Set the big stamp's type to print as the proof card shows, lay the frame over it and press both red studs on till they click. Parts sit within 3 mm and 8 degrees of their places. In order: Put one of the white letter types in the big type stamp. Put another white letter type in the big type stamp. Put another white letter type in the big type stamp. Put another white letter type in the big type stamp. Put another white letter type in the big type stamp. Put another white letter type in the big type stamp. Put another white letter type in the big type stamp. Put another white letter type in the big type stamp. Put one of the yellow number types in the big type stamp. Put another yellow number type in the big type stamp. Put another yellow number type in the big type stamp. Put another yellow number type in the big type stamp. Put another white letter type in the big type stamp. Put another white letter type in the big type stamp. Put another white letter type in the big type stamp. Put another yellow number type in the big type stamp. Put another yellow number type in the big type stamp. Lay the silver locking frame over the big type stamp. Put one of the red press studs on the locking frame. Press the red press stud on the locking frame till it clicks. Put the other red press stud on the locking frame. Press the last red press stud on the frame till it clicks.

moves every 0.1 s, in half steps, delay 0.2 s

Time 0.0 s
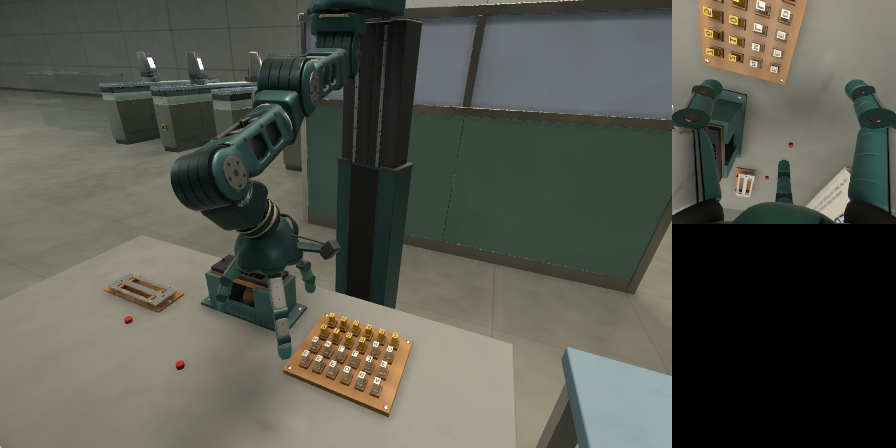C526 R475588355500600500436499423148t500416653i573542653m427542653e479510403

hold
B498500504
B491500514
B482500527
R507496504 B474499541
B467498553
R508496502 B461498561
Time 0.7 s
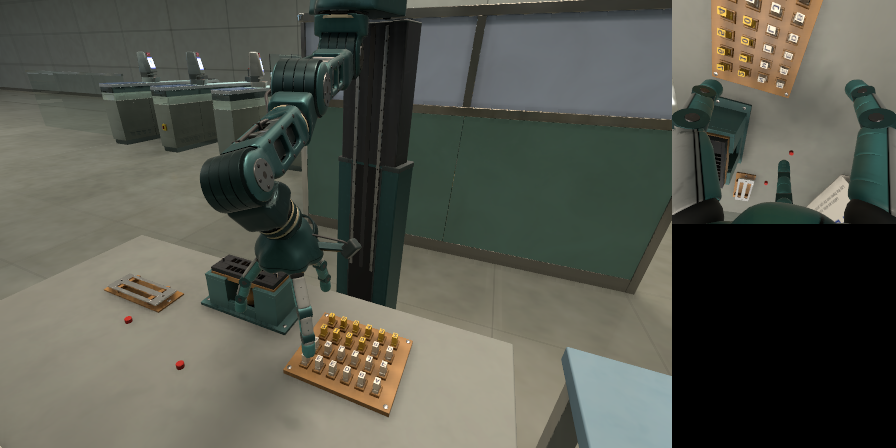C526 R489589358500600500442500418148t500416653i573542653m427542653e490510406

B457497566
R499500502 B454497572
B452497574
B453497573
B455497570
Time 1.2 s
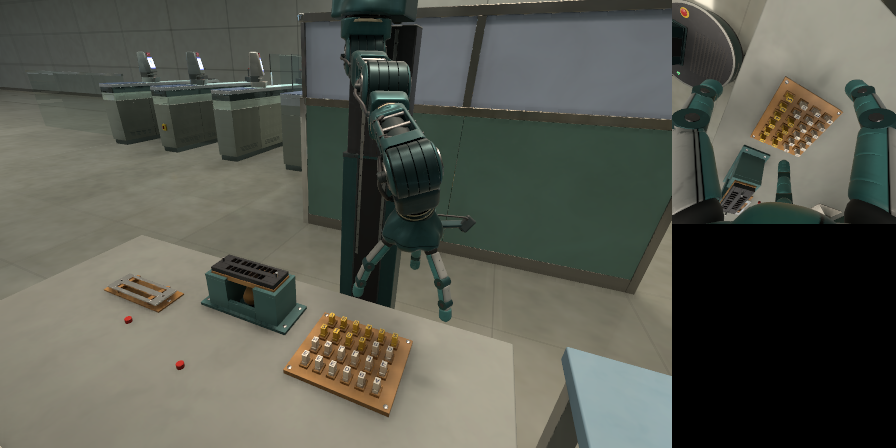C526 R540589377500600500465500406148t500416653i573542653m427542653e528510424

B459497564
B464498555
B471498544
B478499533
R495502495 B486499520
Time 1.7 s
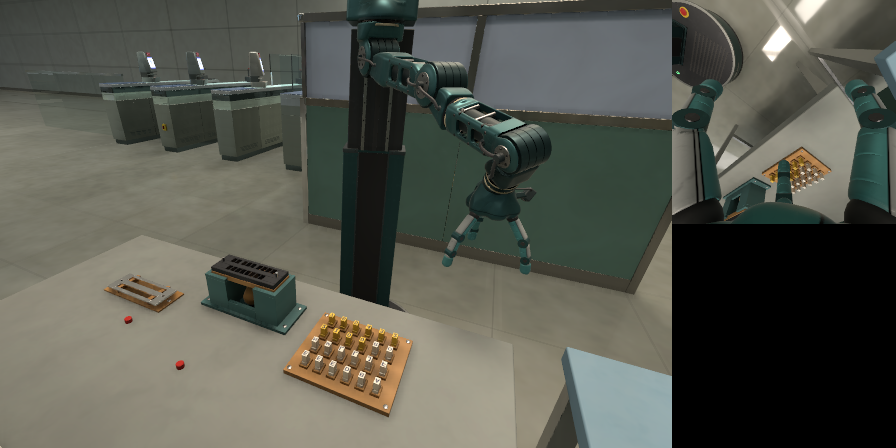C526 R578588404500600499486499401148t500416653i573542653m427542653e554510444

B496500508
R495502495 B506500510
B515500524
R501504496 B524500542
B532501556
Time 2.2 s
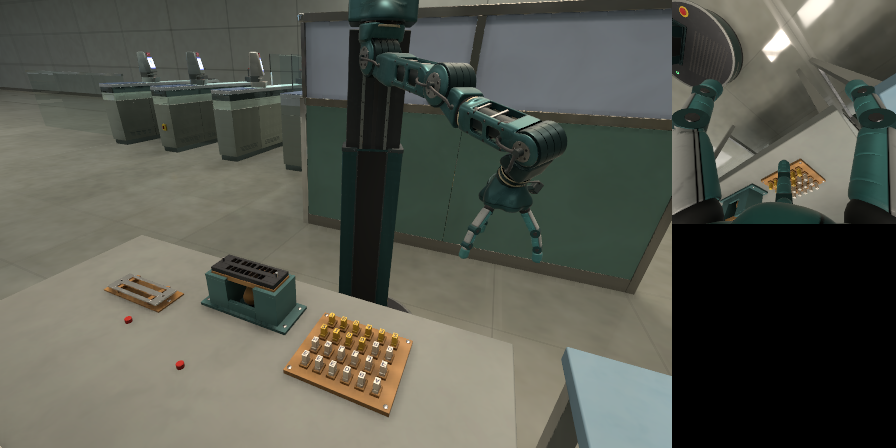C526 R588588409500600499494499400148t500416653i573542653m427542653e563511450

R506502500 B538502567
B541503572
R502500499 B542503571
B540502566
B535502558
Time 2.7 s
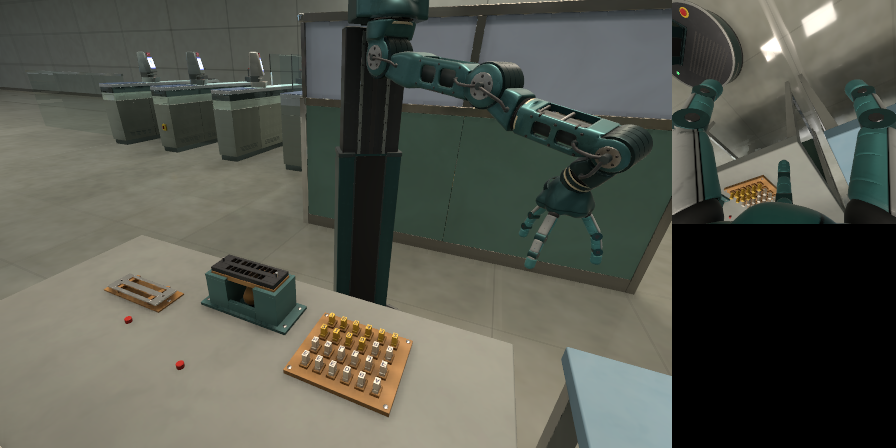C526 R621588406500600500518499402148t500416653i573542653m427542653e587510440

B528501549
R499498504 B520501535
R497498503 B511501518
hold
R494496500
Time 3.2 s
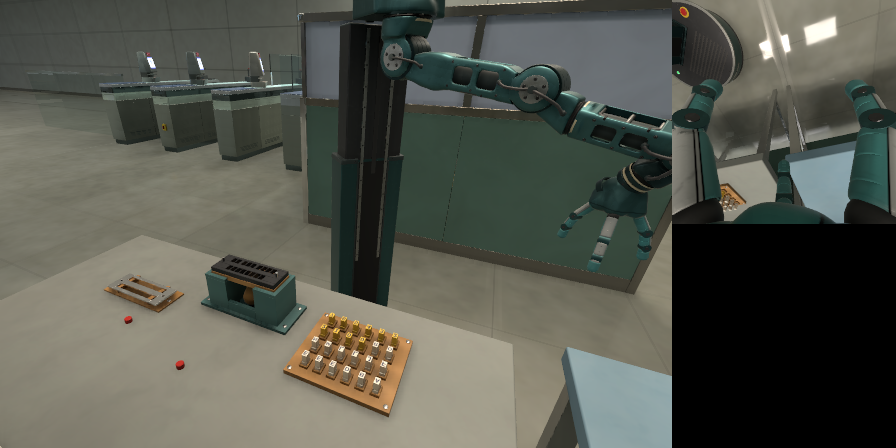C526 R643589408500600500533500406148t500416653i573542653m427542653e604510436

hold
hold
hold
hold
hold
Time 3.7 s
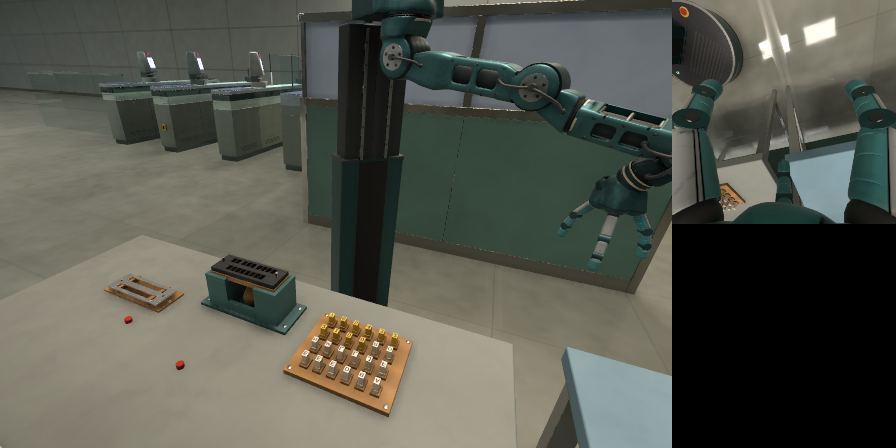C526 R642588408500600500533499406148t500416653i573542653m427542653e603510436

hold
R493500494498504501500t500503500i497498500m503498500
R490504485497510503500t500509500i493496500m508496500
R485506477495516503500t500512500i490494500m510494500
R481508472495522505500t500510500i491495500m509495500
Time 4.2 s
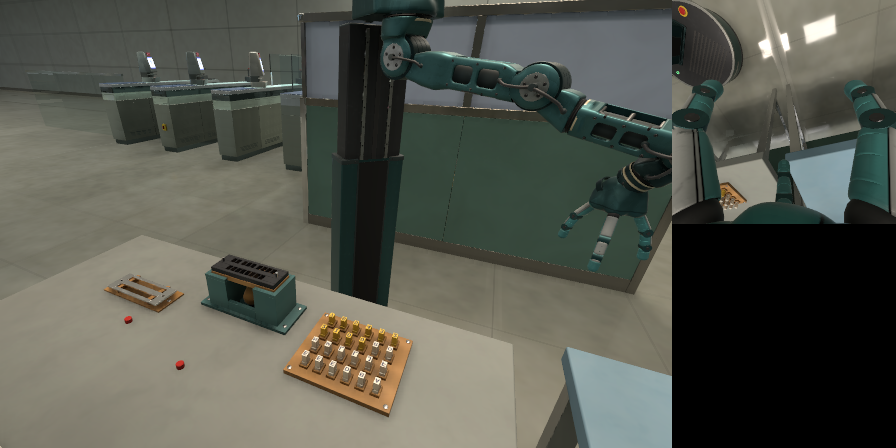C526 R641589406499600498530499405143t500420653i569540653m431540653e603511435

R473508464492528506500t500507500i491495500m509495500
R466512458492532506500t500505500i491495500m509495500
R464508457490534506500t500505500i491495500m509495500
R462510458492534508500t500506500i491495500m509495500
R463506461492536508500t500507500i490494500m510494500
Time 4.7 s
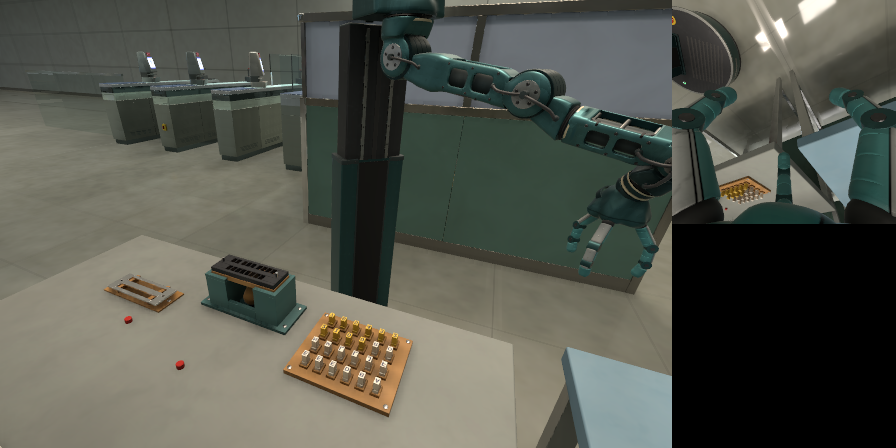C526 R633591396492599492503493400112t500433653i555532653m446531653e598511431

R460510464492536506500t500508500i490494500m510494500
R460506464493534504500t500508500i490494500m510494500
R458508466495534505500t500508500i490494500m510494500
R458506466494536507500t500508500i490494500m510494500
R460506471496534507500t500508500i489494500m511494500
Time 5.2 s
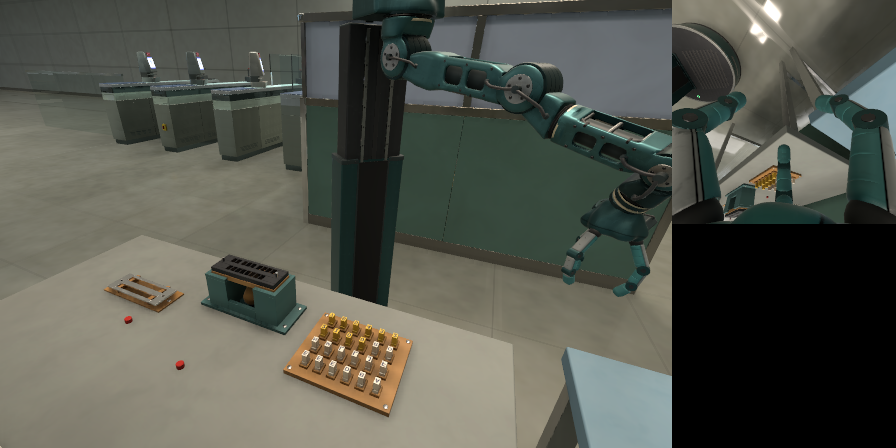C526 R623593387484598490474486404085t500444653i542524653m459524653e593510427

R476504483497520503500t500510500i489494500m511494500
R491502494t500512500i489494500m511493500
Rt500512500i489493500m511493500
Rt500513499i489493499m512493499
Rt500513499i490494499m510494499
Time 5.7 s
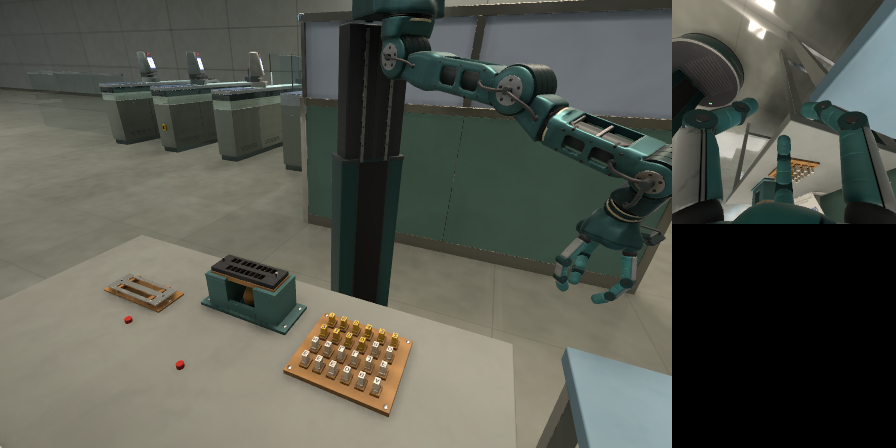C526 R616594382479597491457482412047t500461653i524514653m476514653e588511424

Rt500513500i495497500m505497500
Rt500512500i496498500m503498500
Rt500511500
Rt500504498i491495496m508495496
Rt500501500i499500500m501500500
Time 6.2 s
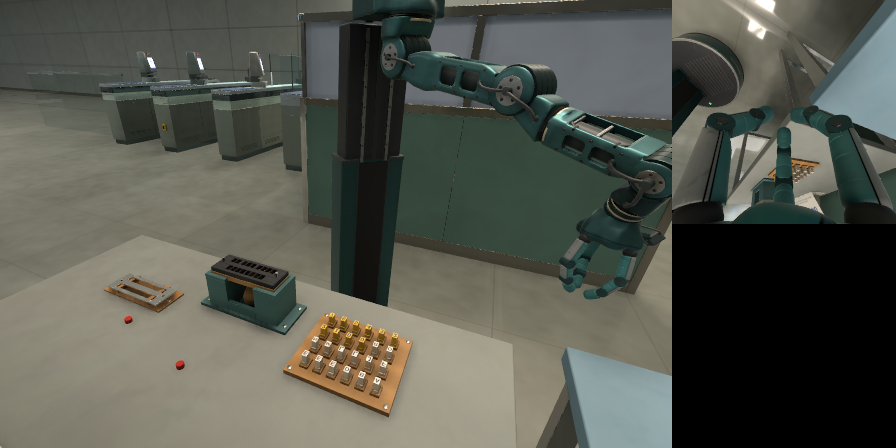C526 R616594382479597491457482412021t500479653i515509653m485509653e588511424

Rt500503499i497498498m504498498
Rt500511496i490494494m510494494
Rt500502500i502501501m498501501
R498500499t500502499i497498499m503498499
R493502494500504500500t500495503i507504504m493504504
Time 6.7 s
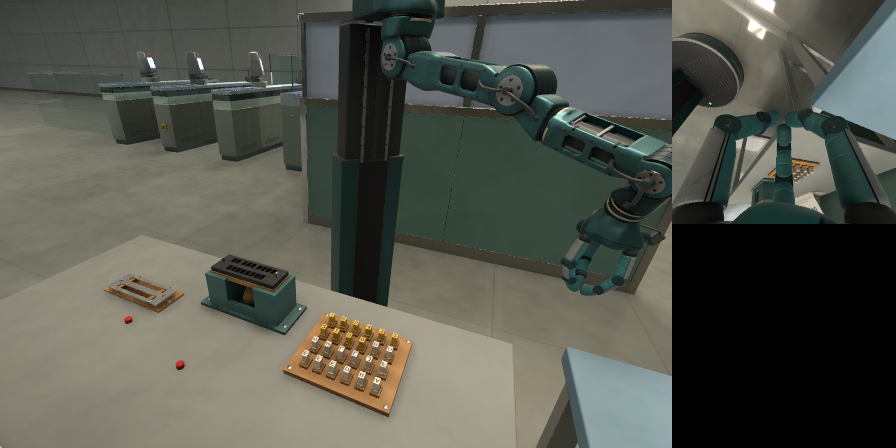C526 R616594382479597491457482412002t500489649i507504649m493504649e588511424

R482504483498512499500
R469506471496520501500
R453506458494528500500
R439510450492536500500e457536484
R426510445492544500500e445550487
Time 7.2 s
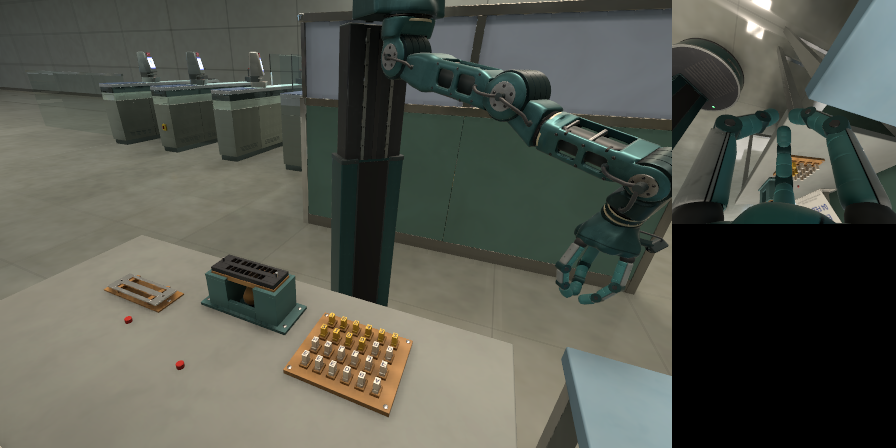C526 R611595377477597491447480417015t500484652i514508653m487508653e585513423

R412512443492550500500e436550491
R399510444490556499500e432554492
R388508449490562499500
R379508459490564497500
R372506469491566495500
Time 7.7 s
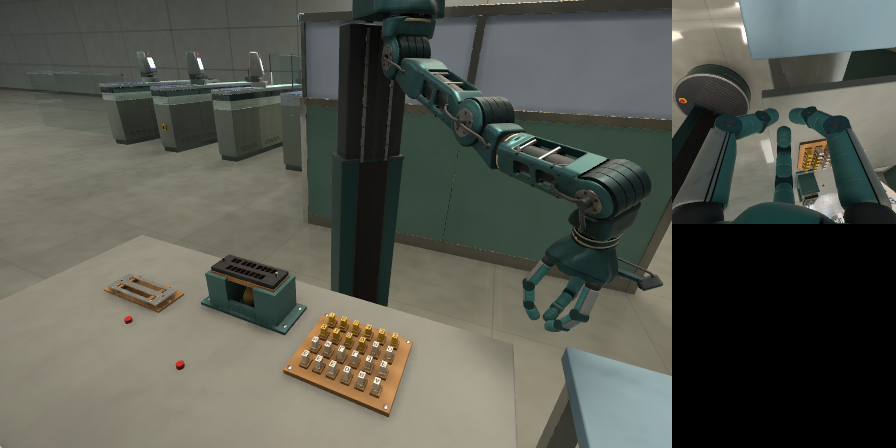C526 R587598362474597495416475452016t500484652i514508653m486508653e570525419

R368504481491568494500
R369502493491568494500
R374500505492568492500
R382498516492564490500
R390494524492560490500
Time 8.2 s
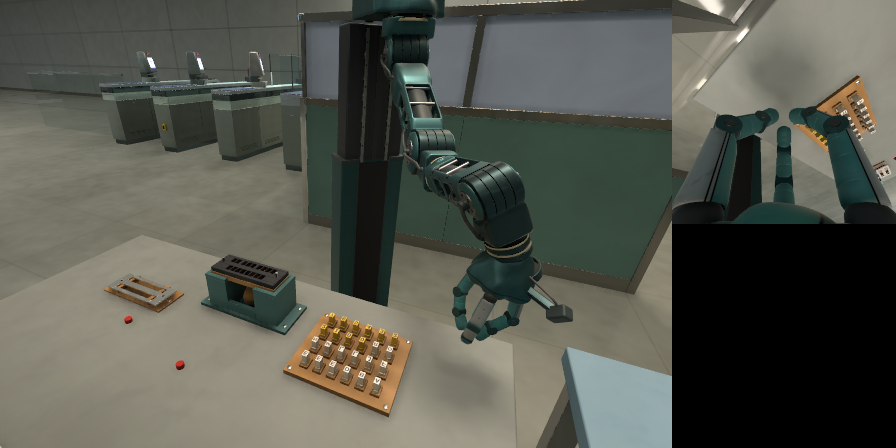C526 R552599357480598503403479515016t500484652i514508653m486508653e547541423

R401492529492556490500
R413492532492552490500
R427492534492546490500
R440492531494538490500
R453492529496532493500
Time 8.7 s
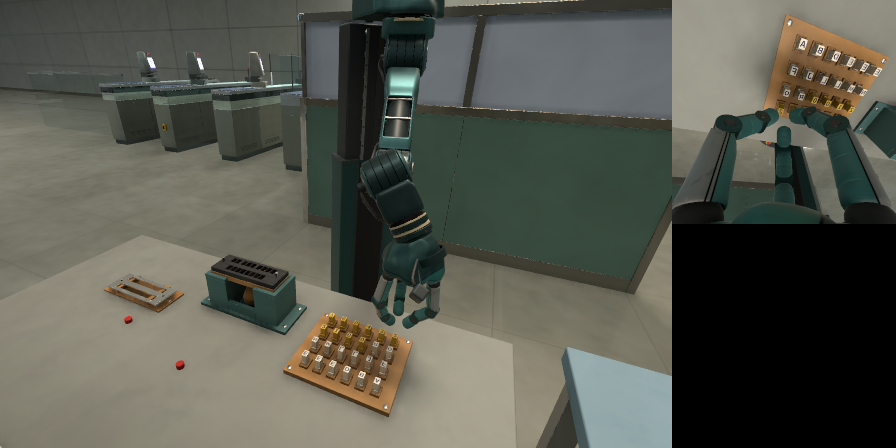C526 R525597364493600503424492564016t500484652i514508653m486508653e531555435

R465492524497526495500
R477494517497516495500
R487498509499508498500
R495500503
hold
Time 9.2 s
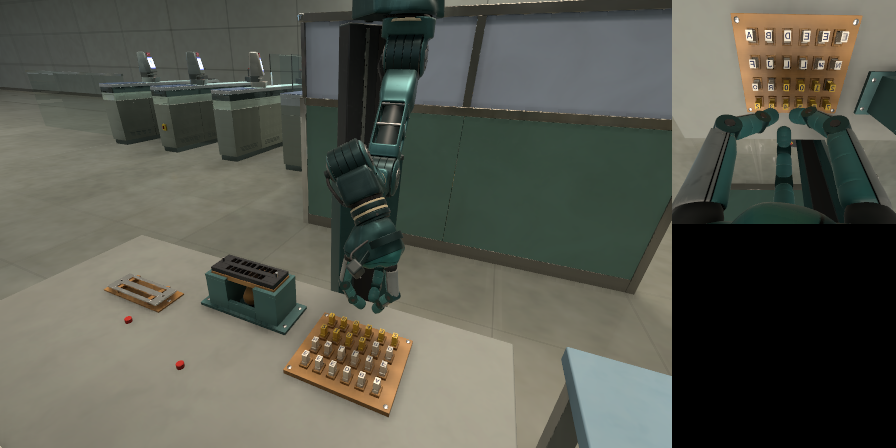C526 R514595371500600500442500581016t500484652i514508653m486508653e525561443

R500500500
R500498500500500500500
R500500500500502500500t500498500i501501500m498501500
R498502493500506500500
R493506486499510502500t500499500
R490508477499516502500
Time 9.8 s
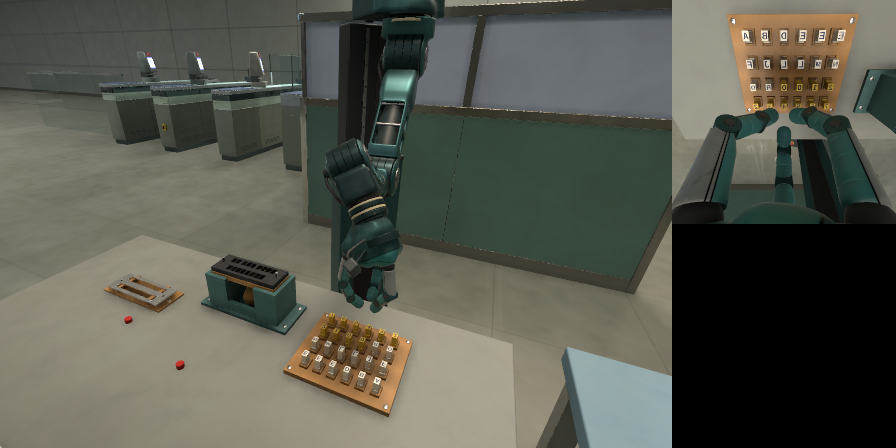C526 R514595371500600500443500582017t500483652i514508653m485508653e525561443

R488512468501520502500
R486516461501526504500
R483518454500532506500
R480520451500534506500
R480518451498534506500
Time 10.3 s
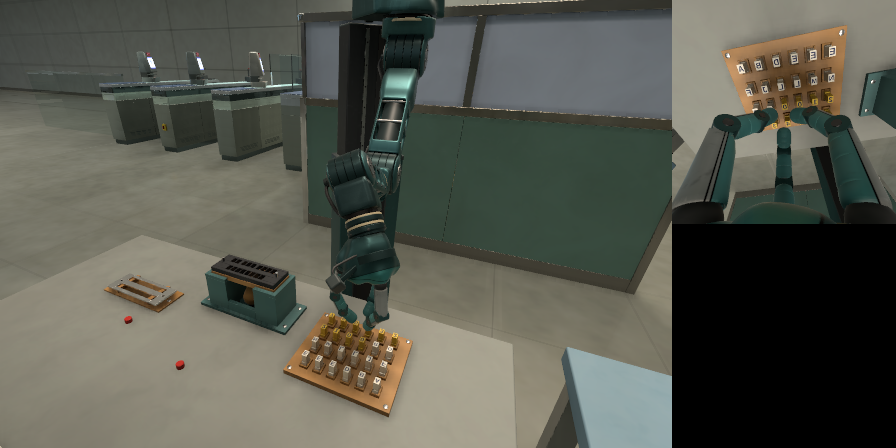C526 R511599362498600501460498591019t500482652i515509653m484509653e525558439

R484516458499530504500
R487512465499524504500
R488508474499518504500
R493506481499514504500
hold
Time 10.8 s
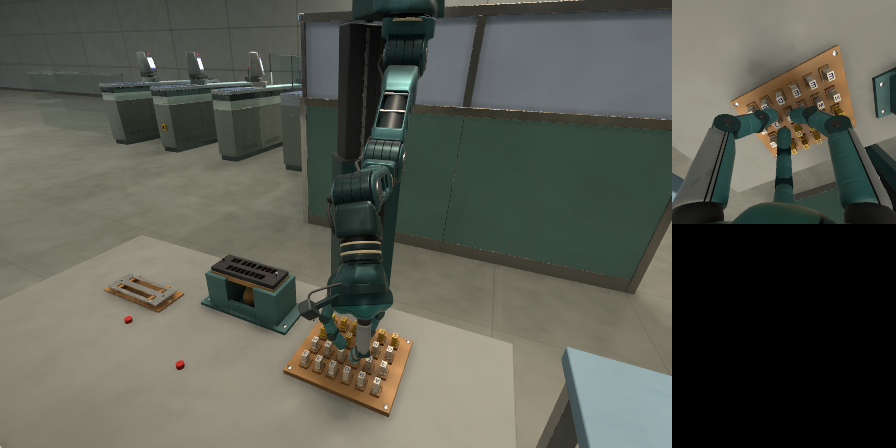C526 R506603351494600503486496599019t500482652i515509653m484509653e525549431

hold
R500502500498500499500
hold
R500500500
R500500500
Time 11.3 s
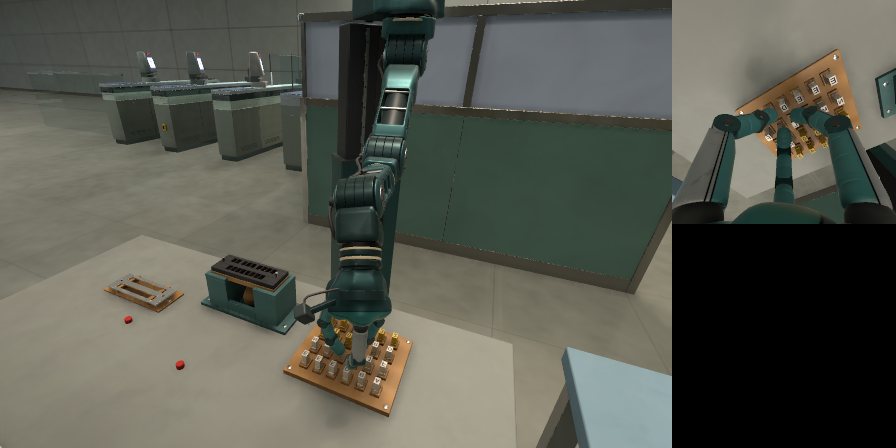C526 R505604349494600503491497600019t500482652i515509653m484509653e525546429

R500510500
R502520501
R502526501
R500526500
R500524500
R500520500
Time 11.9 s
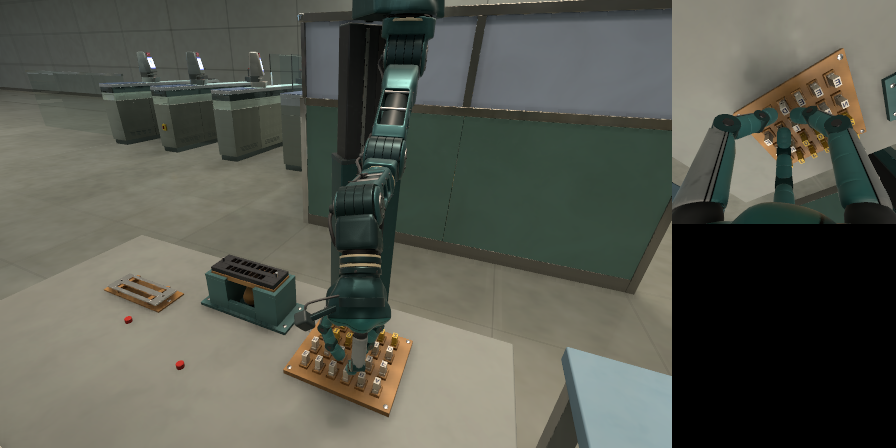C526 R506608349494600503491497599019t500482652i515509653m484509653e525546429

R500516500
R500510500
hold
hold
R500500500t500503500i497498500m503498500
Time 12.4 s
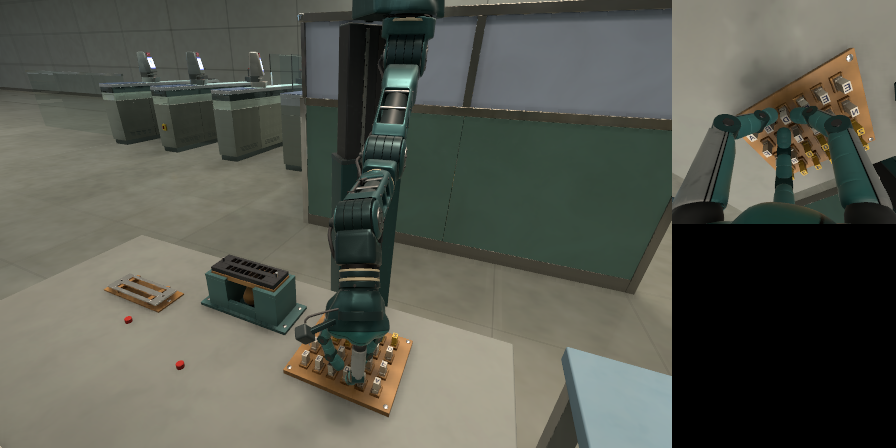C526 R505612349494600503491497599019t500482652i515509653m484509653e525546428

Rt500505500i495497500m505497500
Rt500505500
Rt500505500i495497500m505497500
Rt500501500i498499499m502499499
Rt500503498i494497497m505497497
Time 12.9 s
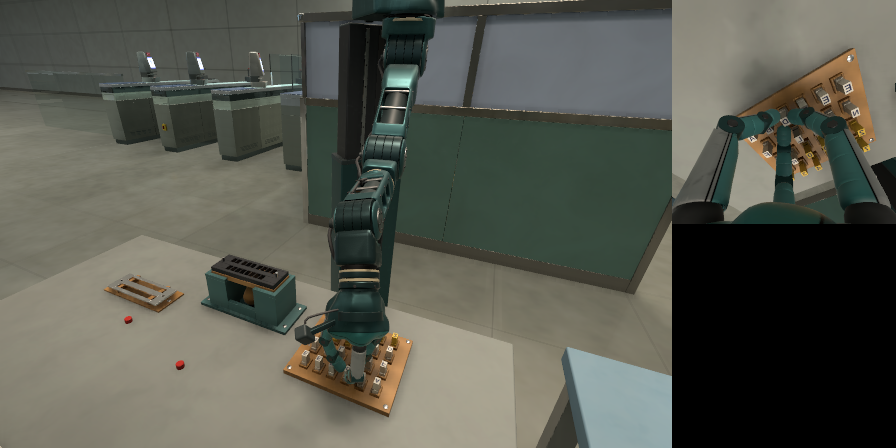C526 R505613349494600503491497600011t500486653i512507653m488507653e525546428

hold
hold
Ri495497497
hold
hold
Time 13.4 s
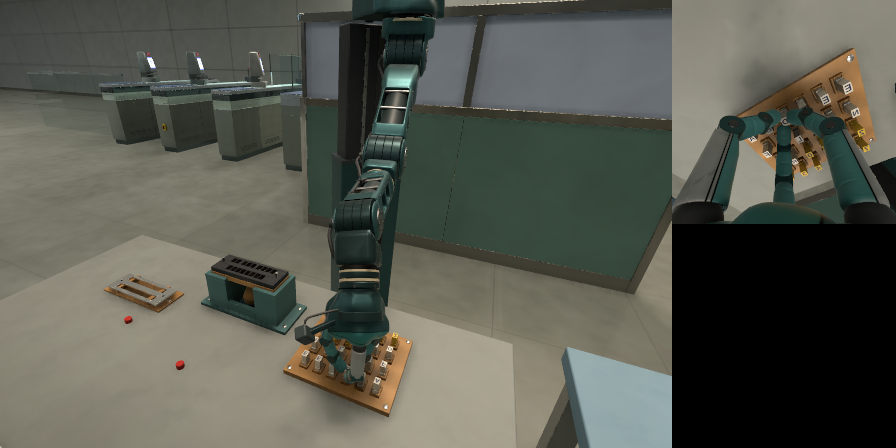C526 R505613349494600503491497600009t500487652i511506653m489507653e525546428

R500486500
R499470502
R492460508
R481454518
R469444529501500498500
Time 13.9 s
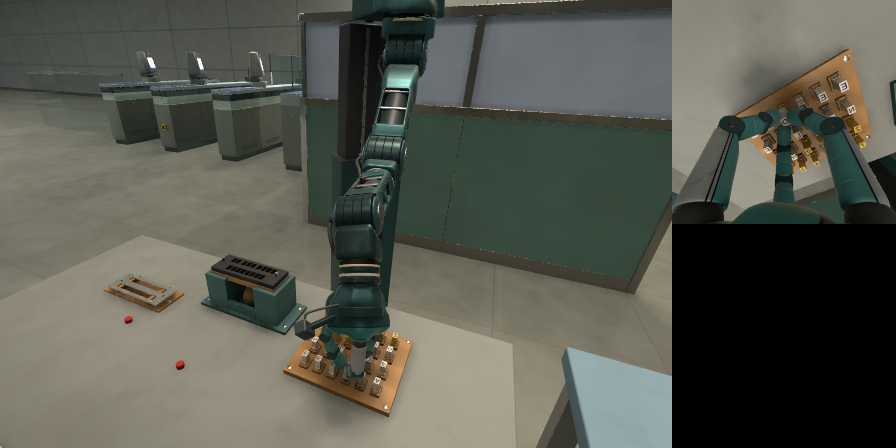C526 R505609349494600502490497599009t500487652i511506653m489507653e525547429

R460440539
R450446548501500498500
R443454557501500496500
R438456560499500496500
R436460561
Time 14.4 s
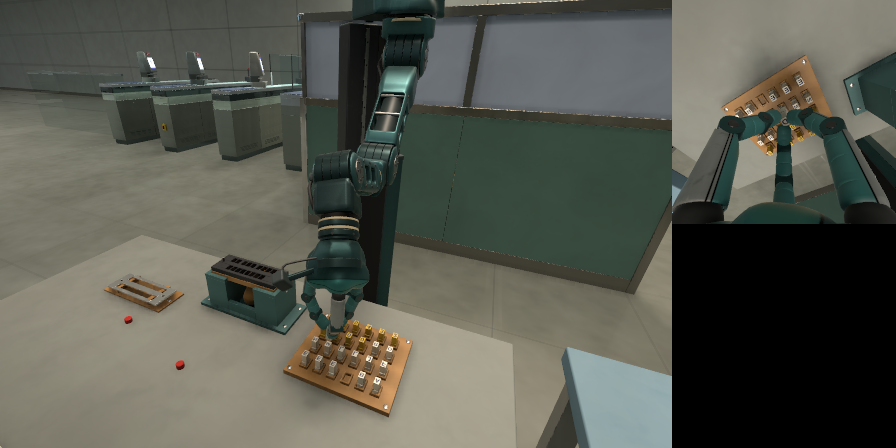C526 R496595358494600502491498600009t500487652i511506653m489507653e521552435

R435466563501500498500
R435472563501500496500
R435478563501500496500
R436484561
R441494557499500498500
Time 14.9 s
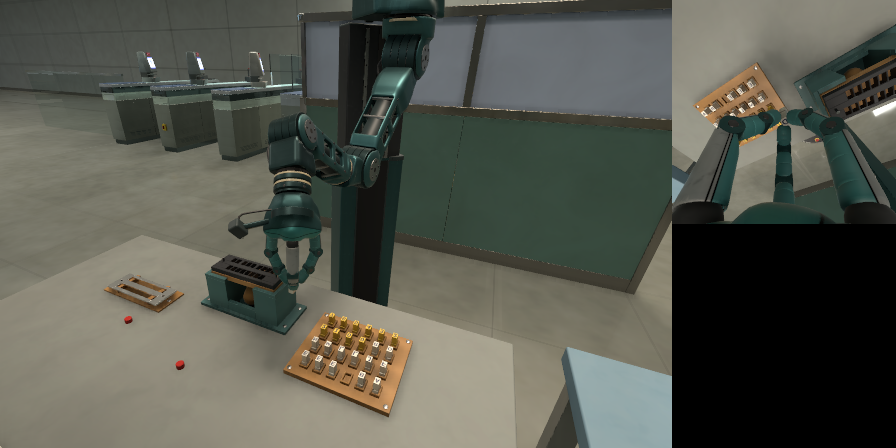C526 R479585375498600501490499600009t500487652i511506653m489507653e511555443

R452504547
R463510536501500498500
R475512524
R486516513
R497518503
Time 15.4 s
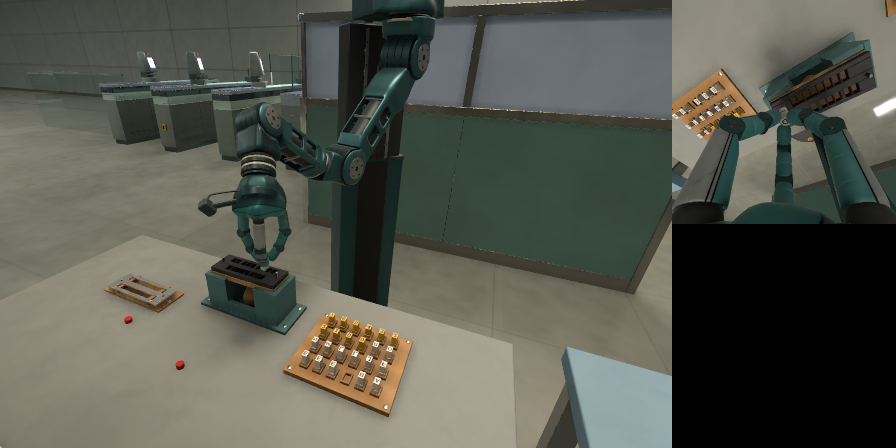C526 R464584390500600500490500600009t500487652i511506653m489507653e502556451

R500516500
R502514501
R500510500
R501506498
hold
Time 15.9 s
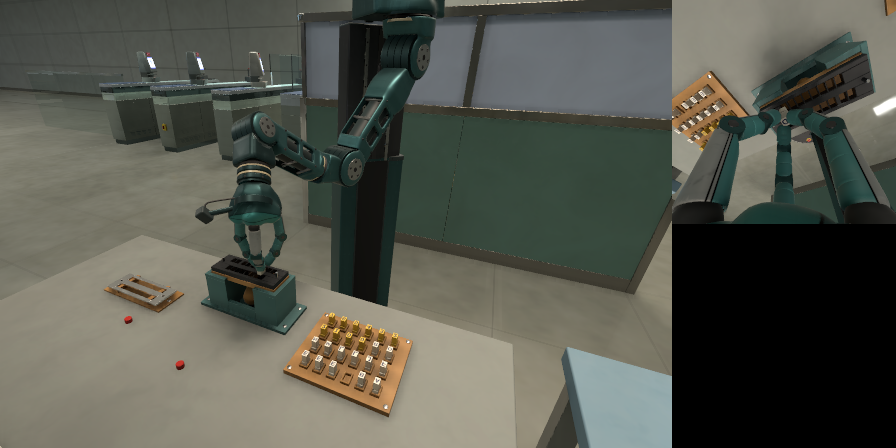C526 R463589391500600500490500600009t500487652i511506653m489507653e503557452

hold
hold
R499502502i496496498m504497498
hold
R499504502i496496498m503497498
R500506500i496496497m503497498
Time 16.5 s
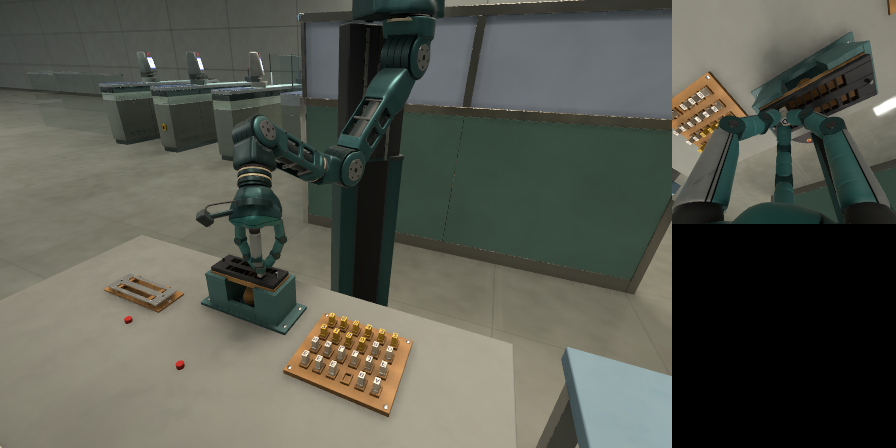C526 R463589391500600500490500600009t500487652i511506653m489507653e503558452

R500508500i496496497m503497498
R500508500i496496498m504497498
R500506500i496496498m504497498
R500504500i496496498m504497498
Ri496496497m504497498
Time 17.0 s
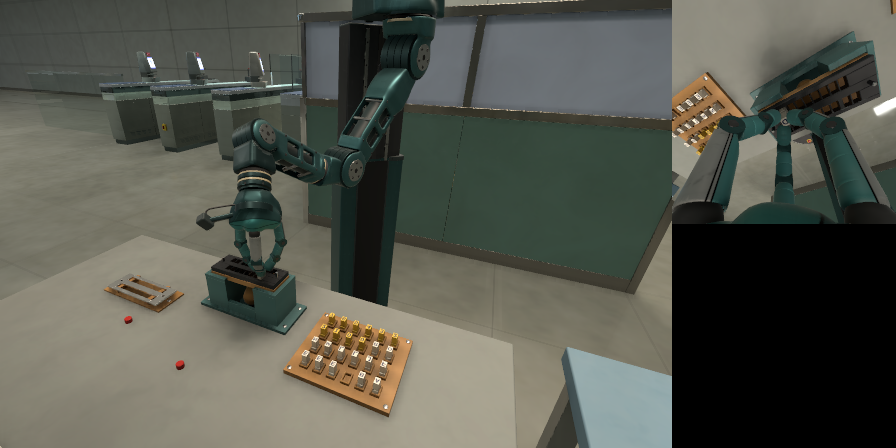C526 R463591391500600500490500600009t500487652i511506653m489507653e503558453

Ri496496497m503497498
Ri496496497m503497498
Ri496496498m503497498
Ri497497499m503498499
Rt500501500i499499500m501499500
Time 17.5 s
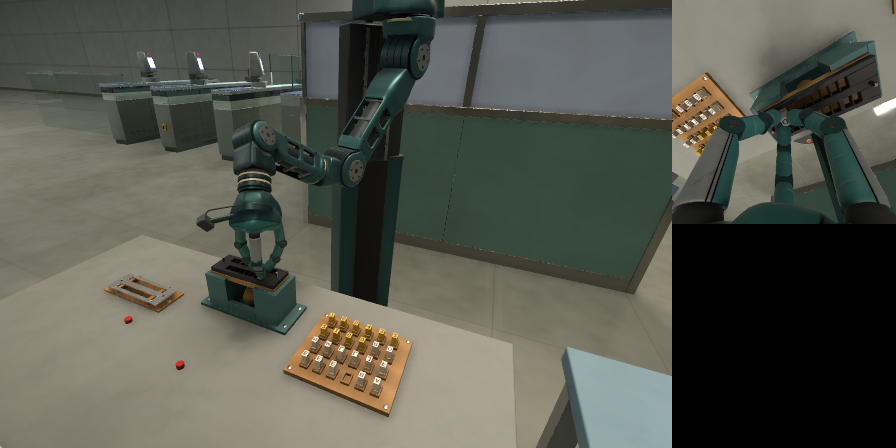C526 R463591391500600500490500600009t500487652i511506652m489507652e503558453

Rt500499500i500500499m499500500
Rt500498500i501501500m499501500
Rt500498500i502501500m498501500
Rt500497500i502501500m498501500
Ri503502500m497502500
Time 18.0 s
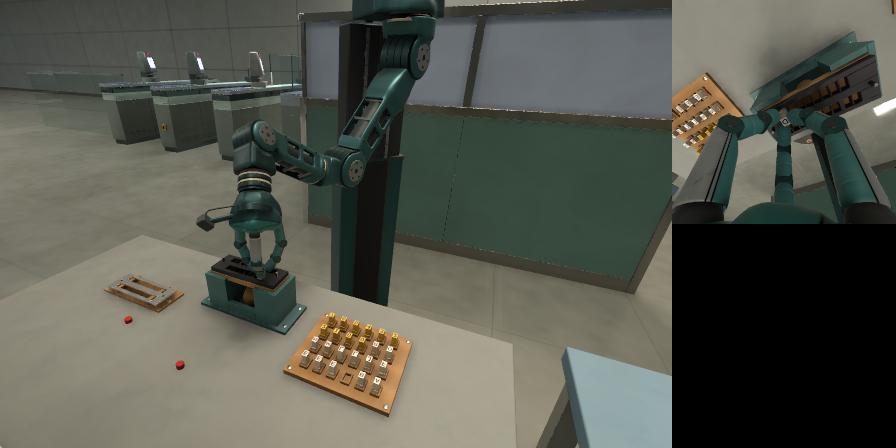C526 R463591391500600500490500600012t500485652i512507653m487507653e503558453

hold
Rm499501500
hold
hold
R502496501
R502490501
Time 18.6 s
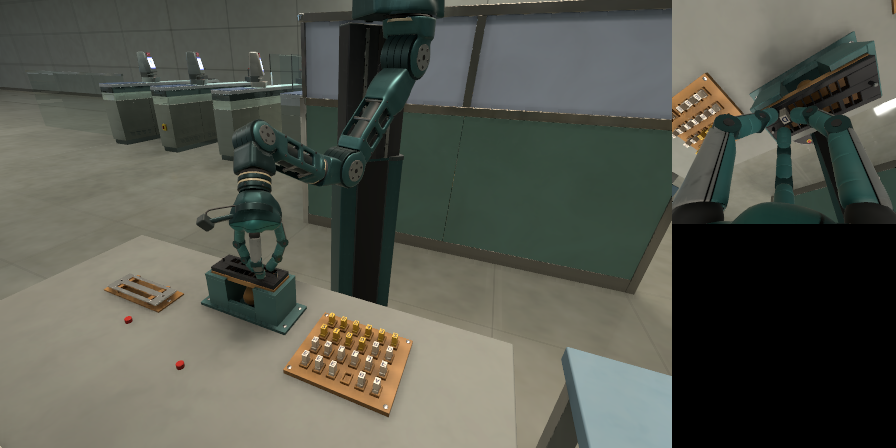C526 R463591391500600500490500600019t500483653i515509653m484509653e503558453

R500484500
R500480500
R499486502
hold
hold
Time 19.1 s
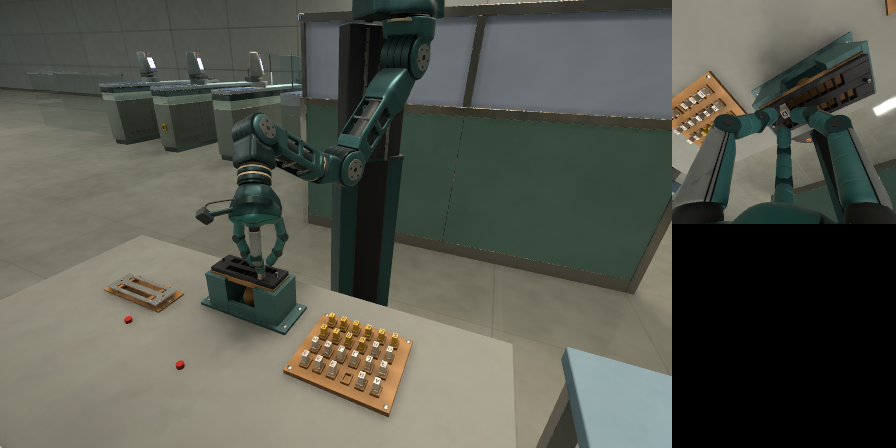C526 R463588391500600500490500600019t500483653i515509653m484509653e503557452

hold
R510500486
R520500472
R532498457501500502500
R542500445
R552510431501500504500
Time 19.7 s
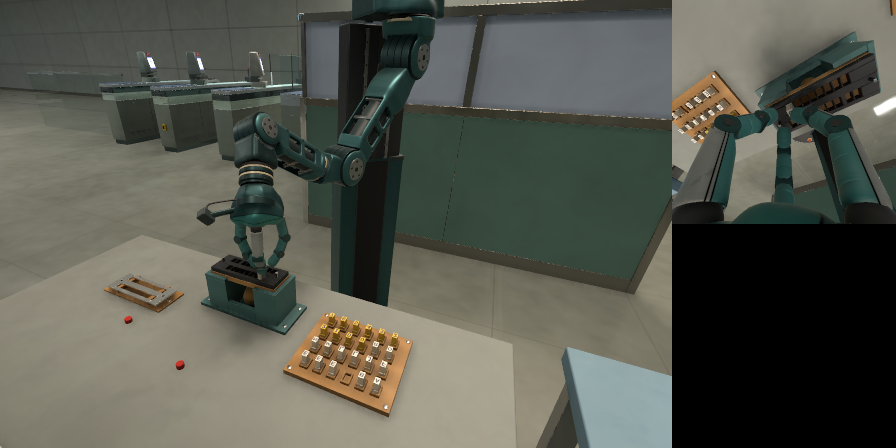C526 R465588388500600500490500600019t500483653i515509653m484509653e503557451

R558522425501500504500
R558534423501500504500
R555544428501500504500
R545546440501500504500
R535546454
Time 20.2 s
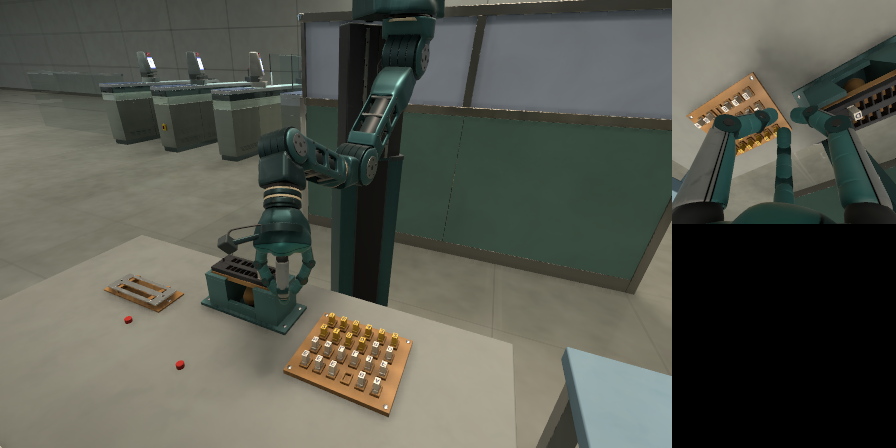C526 R480593368496600502491497600019t500483653i515509653m484509653e513552438

R525538468499500502500
R518528478499500502500
R508514488
hold
hold
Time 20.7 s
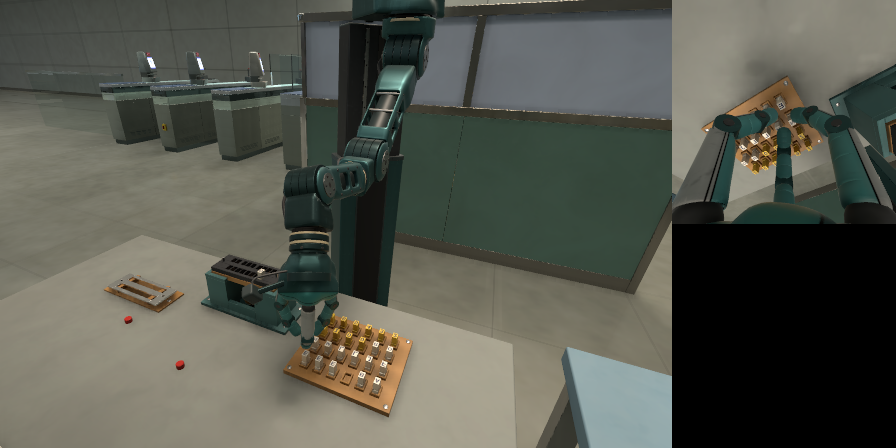C526 R488603358494600504491496599019t500483653i515509653m484509653e516548434

hold
R500510500
R500522500
R500526500
R500526500
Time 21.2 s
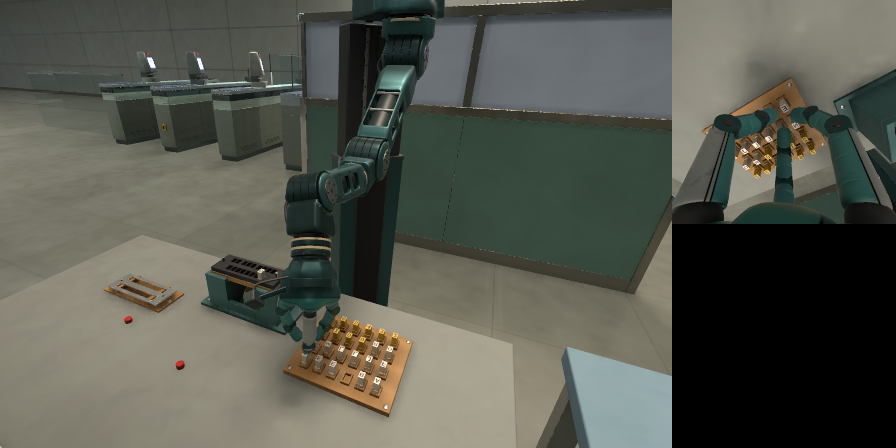C526 R488606357494600503491496599019t500483653i515509653m484509653e516548433

R500524500
R500520500
R502514501
R500510500
R500506500
